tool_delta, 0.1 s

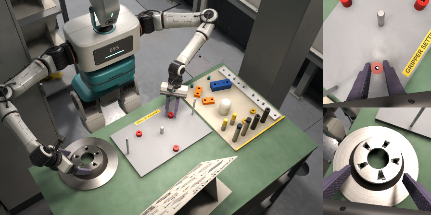R -321 1337 719, 33 87 38, 76 0 -65, 124. L 93 1382 1023, -6 94 -34, -98 0 19, 30. Base. Camera 1414, 3 79 61, 100 -3 0

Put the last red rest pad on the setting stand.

R500500500 L500500501500500500511 B500500500
